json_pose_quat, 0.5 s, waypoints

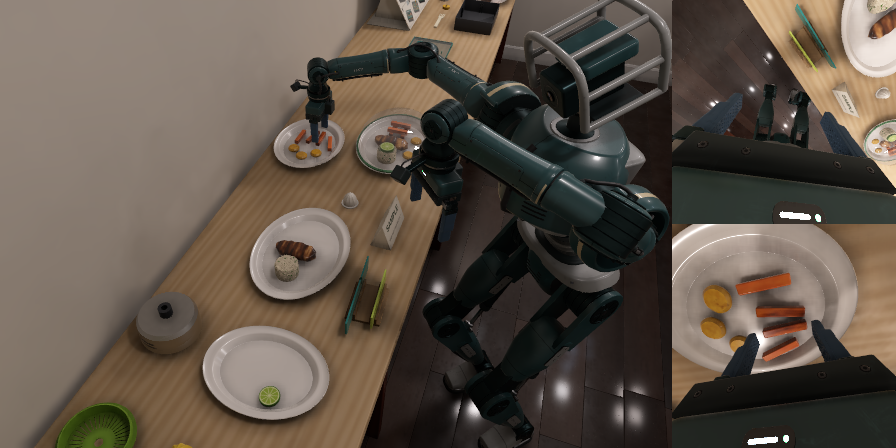R 394 -634 40, -1 -1 -100, -63 -78 2, 74. L 407 87 316, 0 0 -100, 0 -100 0, 110. Base. Camera 839 765 1039, -24 -68 -69, -94 33 0
{"right": {"position": [0.394, -0.634, 0.040], "rotation": [0.007, 0.943, -0.334, -0.004], "gripper": 0.074}, "left": {"position": [0.407, 0.087, 0.316], "rotation": [0.000, 1.000, 0.000, 0.000], "gripper": 0.110}, "base": [0.000, 0.000, 0.000]}

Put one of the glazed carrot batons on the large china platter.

{"right": {"position": [0.393, -0.634, 0.021], "rotation": [0.006, 0.942, -0.336, -0.003]}, "left": {"position": [0.407, 0.088, 0.316]}}
